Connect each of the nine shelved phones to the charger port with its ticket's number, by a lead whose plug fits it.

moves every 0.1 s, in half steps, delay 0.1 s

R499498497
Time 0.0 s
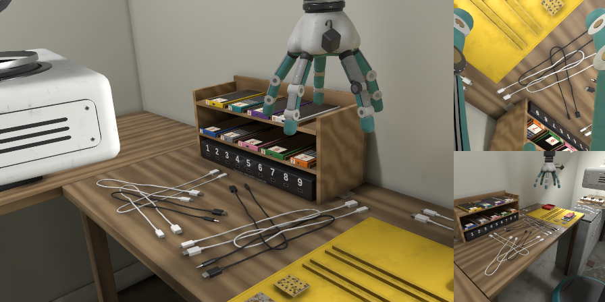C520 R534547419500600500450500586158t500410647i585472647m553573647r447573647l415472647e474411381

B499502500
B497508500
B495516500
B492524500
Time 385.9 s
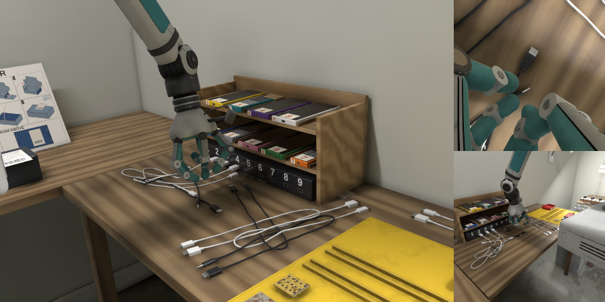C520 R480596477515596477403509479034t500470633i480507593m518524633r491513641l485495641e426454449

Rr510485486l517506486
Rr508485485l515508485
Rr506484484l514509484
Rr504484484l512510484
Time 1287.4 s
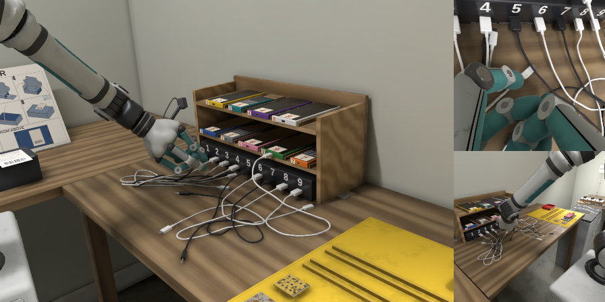C520 R476597499571571504474531408022t500477646i479507590m512516647r513503615l510492615e389491427

R500494491496520520500
R499494493496520523500
R499494493500520525500
R500494491501518528500
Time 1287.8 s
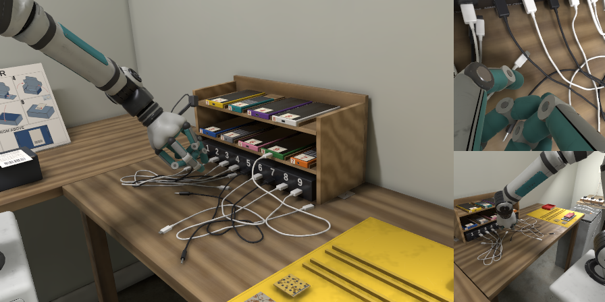C520 R476596497557582492456523413022t500477646i479507590m512516647r513503615l510492615e391492429

R500492491504518530500
R499494493507518533500
R501494494507516533500
R501494494508510527500
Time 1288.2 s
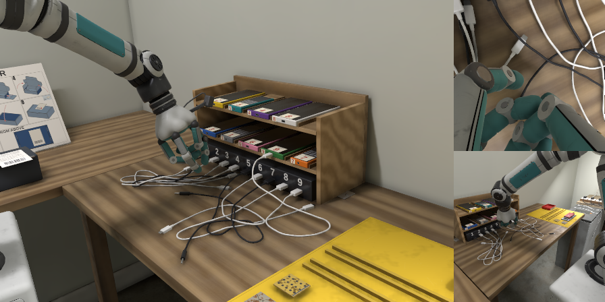C520 R475596496535593489441513420022t500477646i479507590m512516647r513503615l510492615e395493431

R501496494507508520500
hold
hold
hold
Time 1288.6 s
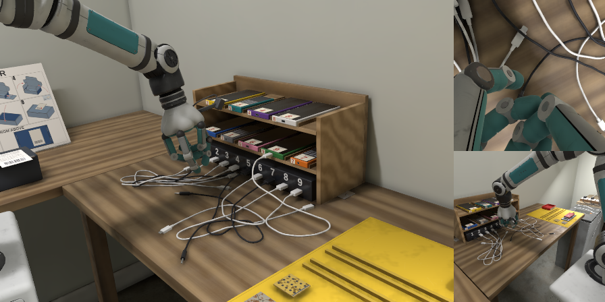C520 R475596495526596491437510423022t500477646i479507590m512516647r513503615l510492615e397494431

Rt500508495i512496529m493491487r490497508l493507509
Rt500512488i563479561m495493486r485507515l437488537
Rt500507488i626459541m498498489r484511515l382468514
Rt500499491m504504494r486511507l391470500
Rt500493495m505503495r487513507l429482479
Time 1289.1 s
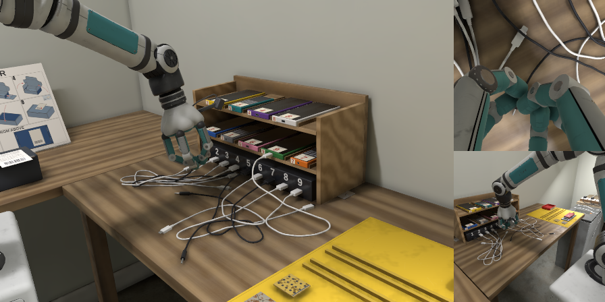C520 R475595495526596491437510423010t500486635i553482654m509515637r502507626l433474652e397494431

Rt500490499i529491485m505506497r489513505
Rt500488499i513496491m506508499r488509502l490499492
Rt500490501i510497492m505508500r490506501
Rt500494501
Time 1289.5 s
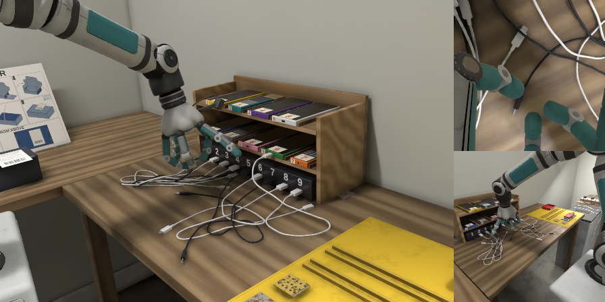C520 R475595495526596491437510423032t500476633i605466635m514519633r489520633l389464631e397494431

Rt500498500l497499497
Rm501501500
hold
Rl498499498
hold
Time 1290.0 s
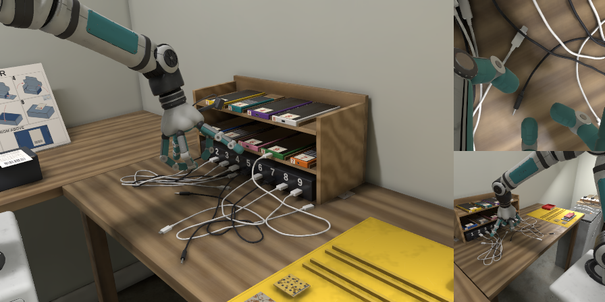C520 R475595495526596491437510423043t500470633i612464630m518524633r483524633l388464630e397494431

hold
Ri497501502r504495503
Ri484505512l512504510
Ri482506513r503496504l514504511
Ri479507513r499501505l521507515
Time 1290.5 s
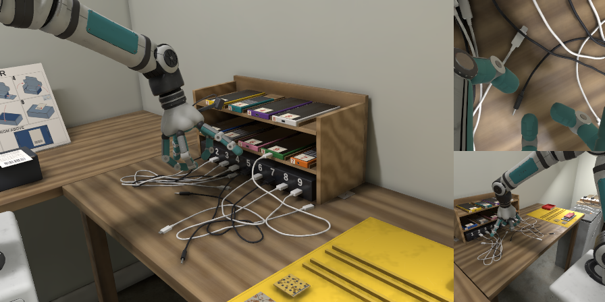C520 R475595495526596491437510423040t500470633i604466636m518524633r486520636l393465634e397494431

Ri478507511r498503505l522507513
Ri477507509r497504505l523507511
Ri476508507r497504505l519506508
Ri476508505r496505505l515505505
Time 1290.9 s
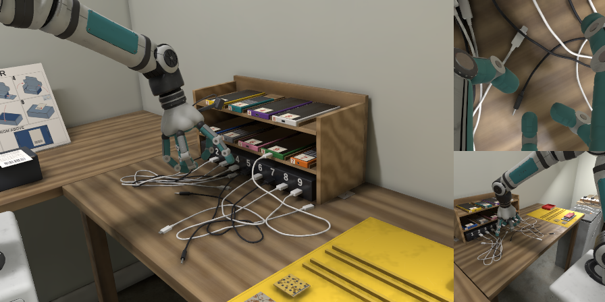C520 R475595495526596491437510423043t500470633i578475649m518524633r483523642l420474651e397494431

Ri476508503r497504504
Ri476508501l503501501
Ri476508499l496499499
Ri476508497l495499499
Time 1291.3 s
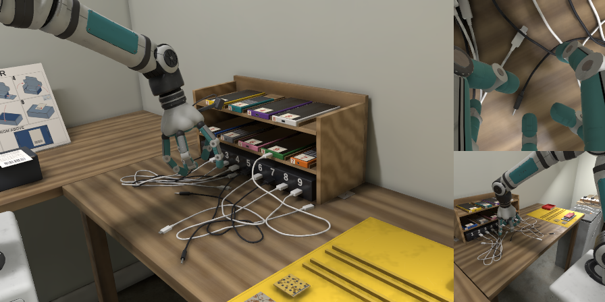C520 R475595495526596491437510423047t500471633i546485653m518524633r480528647l433478655e397494431

Ri477507495l498500499
Ri478507493l501500500
Ri478507491l503501500
Ri479507489l507502501
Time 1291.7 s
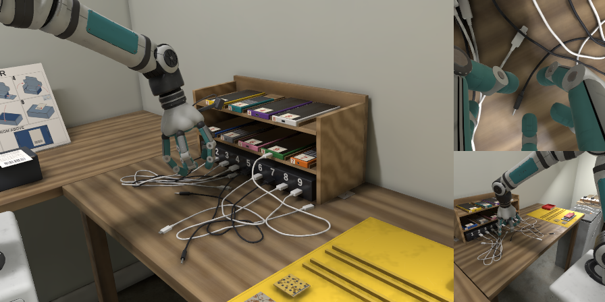C520 R475595495526596491437510423047t500470633i518494646m518524633r480528647l432478655e397494431

Ri481506488l507502501
Ri482506486l508502500
Ri483505485l506502500
Ri485505484l506502499
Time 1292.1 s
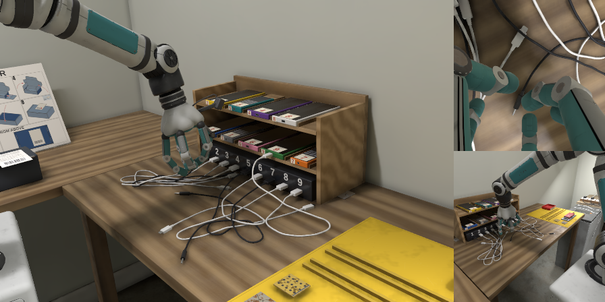C520 R475595495526596491437510423047t500470633i498501633m518524633r480528647l441481655e397494431

Ri486505483l507502499
Ri488504482l507502499
Ri492503485l508503498
Ri496501488l508503498
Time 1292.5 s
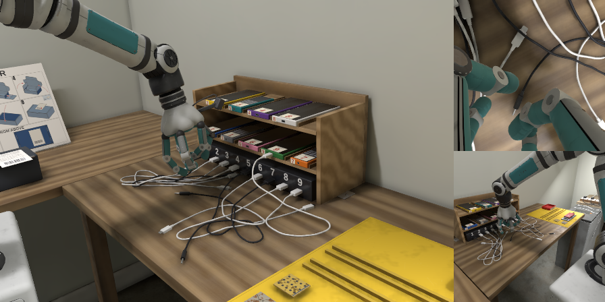C520 R475595495526596491437510423047t500470633i482506612m518524633r480528647l449483654e397494431

Ri498500490l508503498
Ri500500491l508502497
Ri500500492l507502497
Ri501500492l507502497
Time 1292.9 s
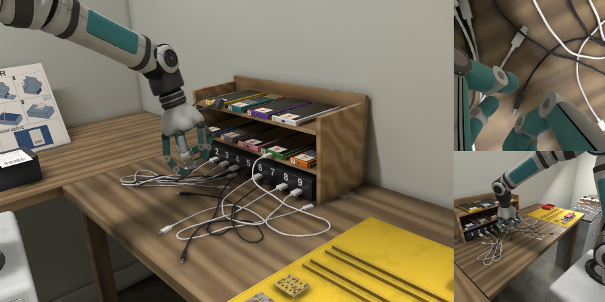C520 R475595495526596491437510423047t500470633i479507600m518524633r480528647l459487651e397494431

Rl506502496
Rl505502497
hold
hold
Rr506491500l510503500
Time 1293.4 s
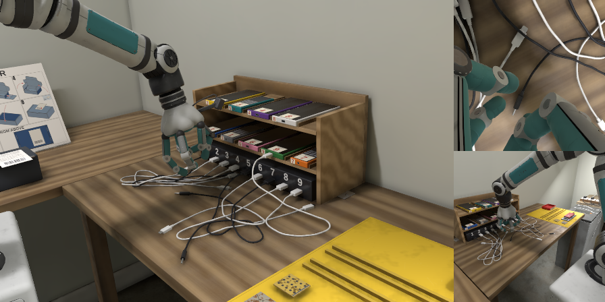C520 R475595495526596491437510423047t500470633i480506593m518524633r480528647l467489647e397494431

Rr506492502l510503502
Rr512483491l520507491
Rr513483490l520507490
Rr512483489l520506489
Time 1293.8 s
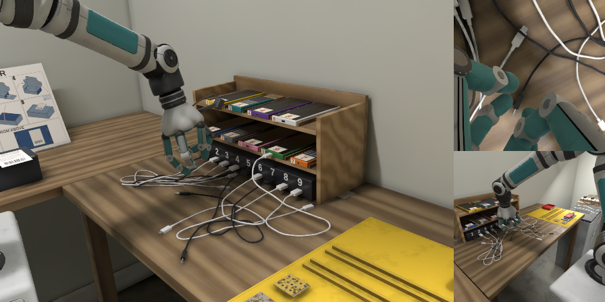C520 R475595495526596491437510423037t500470633i480506593m518524633r489516644l482494644e397494431

Rr511485487l518506487
Rr510485486l517506486
Rr508485485l516508485
Rr506484484l514509484
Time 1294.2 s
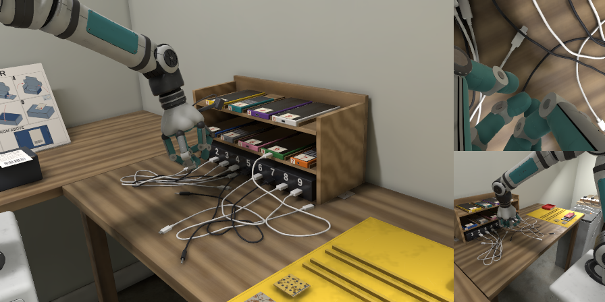C520 R475595495526596491437510423027t500470633i480506593m518524633r502505634l498495634e397494431

Rr504484484l513511484
Rr502484484l512512484
Rr501484483l511512483
R501500498r500483483l510513483
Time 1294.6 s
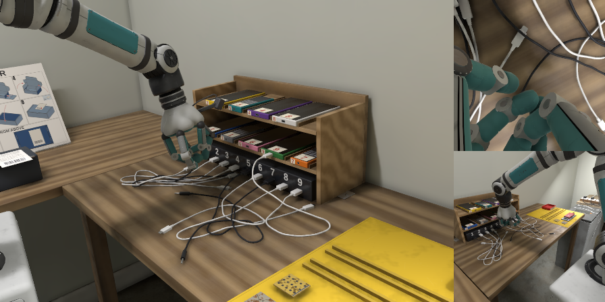C520 R475595495526596491437510423031t500471633i480506593m518524633r511502626l507493627e397494431

R513516510499500490500r499483483l510513483
R525532521498500478500r499483483l509514483
R529542525498500474500r498484483l509514483
R528538525498500474500r498484483l508514483
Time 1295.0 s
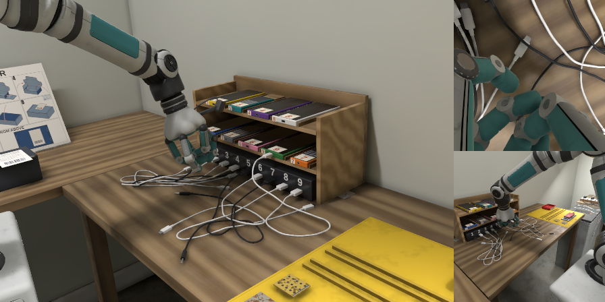C520 R478599498533594490438514423033t500470633i480506593m518524633r513501622l510492622e399495434

R517522514r498484483l508514483
R505506503500500496500r497484483l508515483
R500496496501500498500r497484483l507515483
hold
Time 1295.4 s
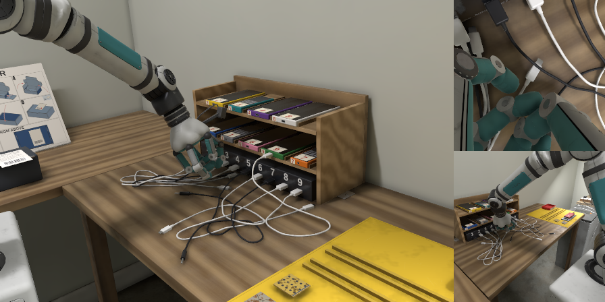C520 R483605501544589489440520423034t500470633i480506593m518524633r515501619l511491619e401497439

R498498499r497484483l507515483
hold
hold
Rr497484483l507514483
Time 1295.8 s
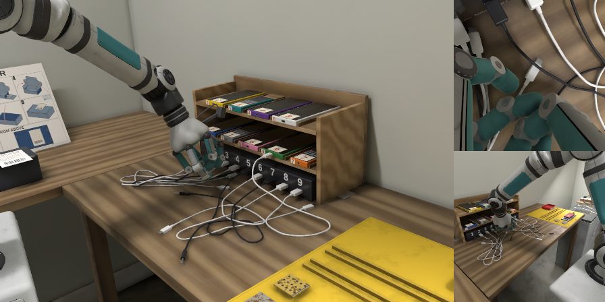C520 R483605501544589489440520423034t500470633i480507592m518524633r515500617l511491617e401497439

hold
Rr497487488l506512487
Rr497487488
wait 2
Rm496494502
hold
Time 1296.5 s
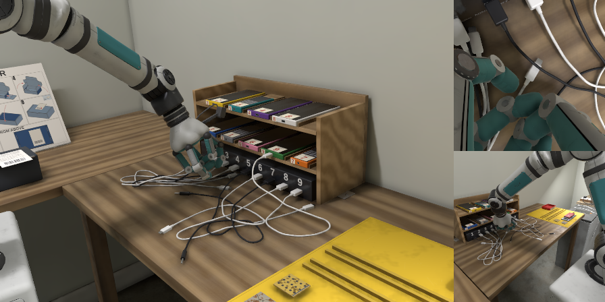C520 R483605501544589489440520423034t500470633i480507592m518524633r515500617l511491617e401497439

Rm493490494
Rm492489492
Rm492490491
Rm493490491
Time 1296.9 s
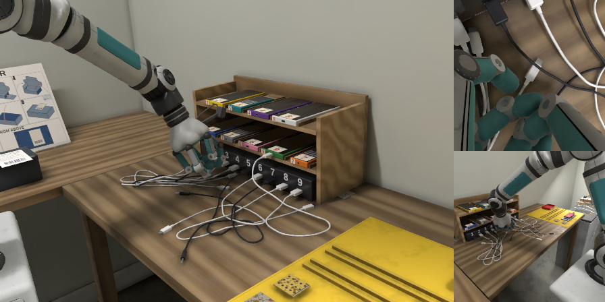C520 R483605501544589489440520423027t500470633i480507592m512515630r515500617l512491617e401497439

Rm493490490r497488487l505512488
Rm492491490l505512488
Rm492491490l505512488
Rm492491490l505512488
Rl505512488
Rm492491490r497488488
R502500497m496496496r499495495l503505495
R507508495
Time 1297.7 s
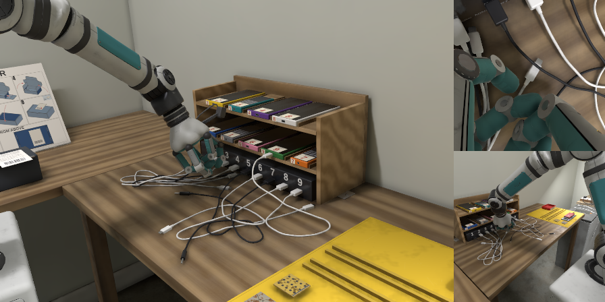C520 R483605501544589489440520423023t500470633i479507591m510511629r515500615l511490616e401497439

R512520495
R519530495500502500500m496496496l502505495
R522536494
R517530494
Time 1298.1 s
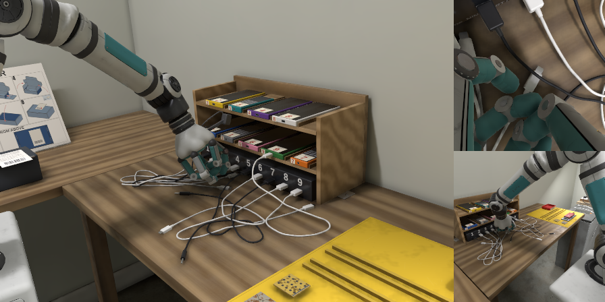C520 R487611501544589488439520423023t500470633i479507591m510511630r515500615l511490616e405499442

R508522493
R502512497
R499506497
hold
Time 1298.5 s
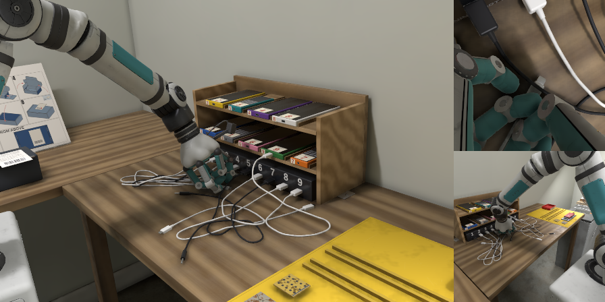C520 R488615500544589489439520423023t500470633i479507591m510511630r515500615l511490616e406500443

R499500497
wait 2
Rt500503504
hold
Rt500503504
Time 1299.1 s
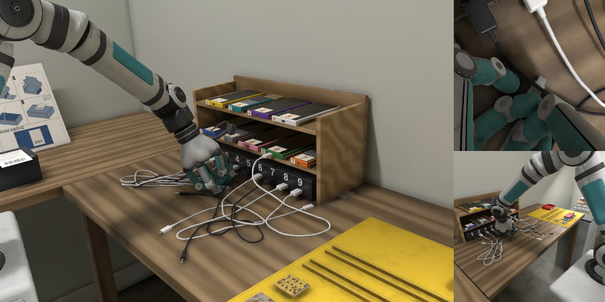C520 R488615500544589489439520423022t500472634i479507591m509511630r515500615l511490616e407501443

R499500497t500504503
Rt500506500
Rt500507500
Rt500509496
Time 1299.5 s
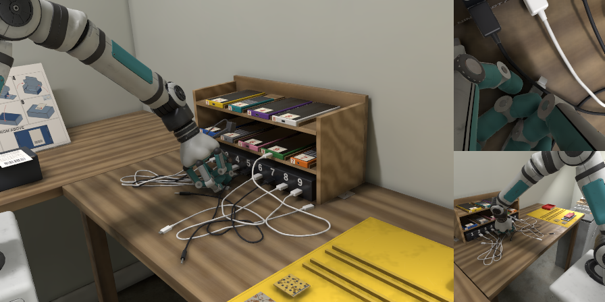C520 R488614501544589489439521423018t500478636i479507591m509511630r515500615l511490616e406500443

Rt500508496
hold
Rt500504498
Rt500504498
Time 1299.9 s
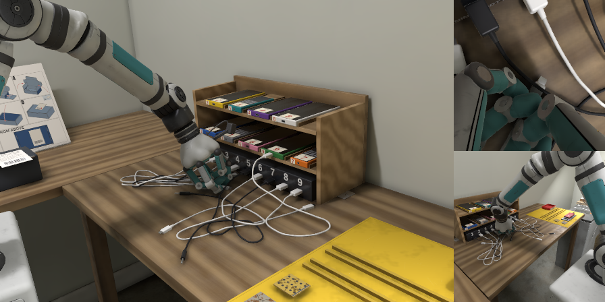C520 R488615500544589489439520423014t500485633i479507591m509511630r515500615l511490616e406501443

Rt500505498
Rt500506497
Rt500506497
hold
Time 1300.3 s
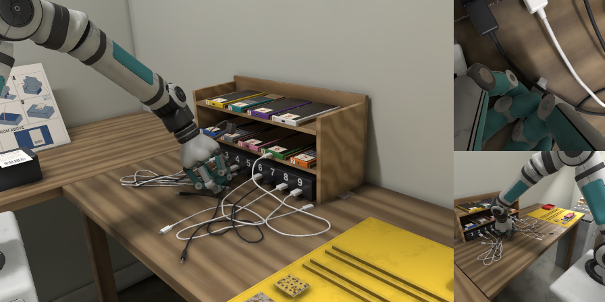C520 R488615500544589489439520423012t500487632i479507591m509511630r515500615l511490616e407501443

R499500497m496496496
R499502497
hold
R499504497
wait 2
R499500497
R497498498l502505495
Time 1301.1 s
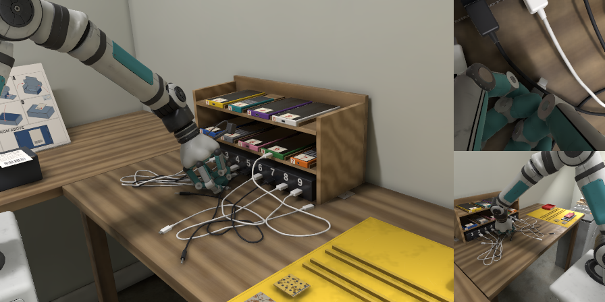C520 R488615500544589489439520423012t500488632i479507591m509512631r515500615l511490616e407501443

R491496500
R483492502t500504497
R481486505
R484482505m496496496
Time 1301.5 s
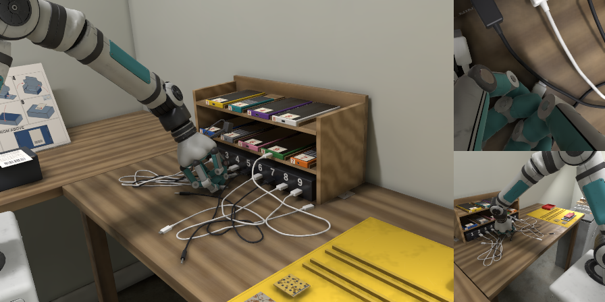C520 R485613501544589489439520423012t500488632i479507591m509512631r515500615l510490616e405500443

R490480501
R496480500t500504497
R498486499r499494495
hold
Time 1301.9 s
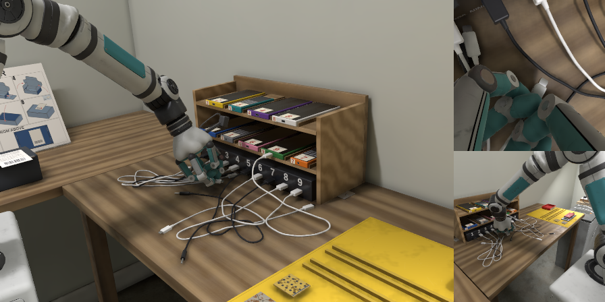C520 R484610502544589489439520423012t500488632i479507591m509512631r515500615l510490616e403499442

hold
hold
R491492491498508499500
R484484484498516499500
R475476475500524500500
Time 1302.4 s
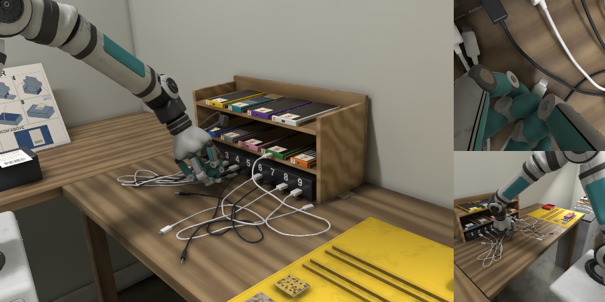C520 R483609501544589486436520426012t500488632i479507591m509512631r514500615l510490616e402498441

R469476469499532502500
R468482466497536501500
R468492466498536499500
R468496466500536500500
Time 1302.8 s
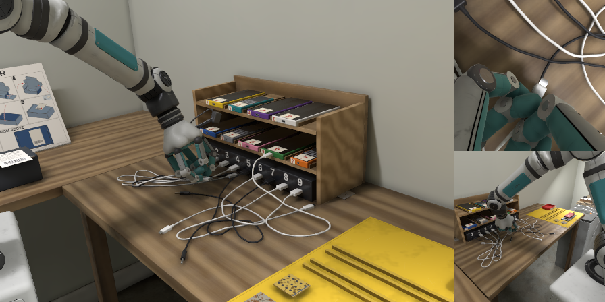C520 R477605495540589477422519440012t500488632i479507591m509512631r514500615l510490616e400497439

R469496469500536500500
R469498469500536500500
R465502469499536502500
R459506470501536503500
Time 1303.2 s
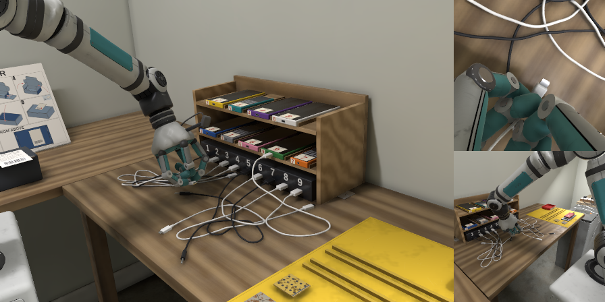C520 R469605487531589466408520467012t500488633i479507591m509512631r514500615l510490616e398496438

R455512475502534501500t500504497
R453520478500532500500
R457526483500528500500
R472528489500518500500
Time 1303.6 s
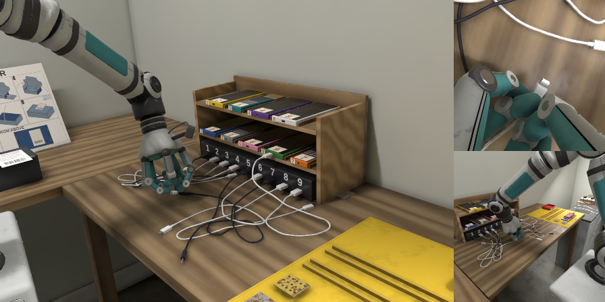C520 R459609482521589460402519491012t500488633i479507591m509512631r514500615l510490616e398496438

R486528492500508500500
R493520496
R497510496
R499504497
